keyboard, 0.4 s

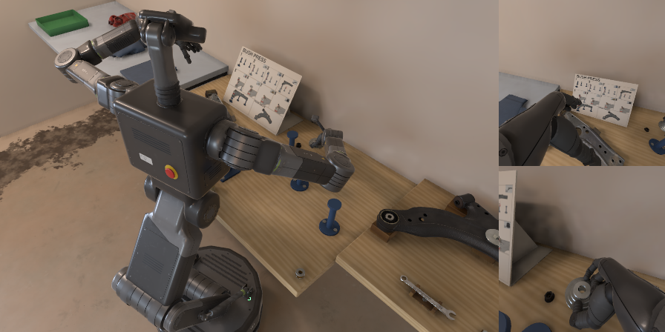R 284 1018 1244, -43 81 40, 68 0 73, 26, tips 17 19 108, 17 76 108, 6 44 63, -10 41 57, -22 41 51. L -231 662 1374, 56 82 -14, -24 0 -97, 96, tips 15 12 123, 21 -106 124, 4 -106 125, -13 -107 122, -28 -104 102. Base. Camera 1833, -1 68 73, 100 1 0

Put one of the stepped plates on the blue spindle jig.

R> a37 r84 s4 q5 x15 middle 0 1 0 ring 0 1 -1 little 0 1 -1
